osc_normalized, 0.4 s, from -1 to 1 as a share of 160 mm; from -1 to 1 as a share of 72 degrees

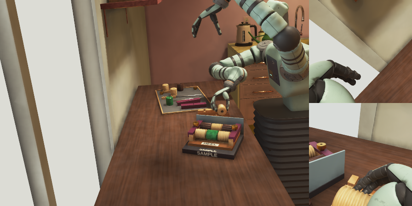R 404 188 88, 1 61 -80, 100 -2 0, 36, tips 13 13 104, 20 62 105, 6 62 105. L 473 338 464, 0 0 -100, -100 0 0, 81, tips 13 10 103, 18 -89 104, 3 -90 105. Base. Camera 598 1672 625, 8 -95 -31, -100 -5 -8

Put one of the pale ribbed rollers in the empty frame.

[-0.001, 0.000, -0.051, 0.006, -0.007, 0.004, 0.47, 0.000, 0.000, 0.000, 0.000, 0.000, 0.000, 0.000, 0.000, 0.000, 0.000, 0.002, 0.000, 0.000, 0.000, 0.000, -1.00, 0.000, 0.000, 0.000, 0.000, 0.000, 0.000, 0.000, 0.000, 0.000, 0.000, 0.000, 0.000]
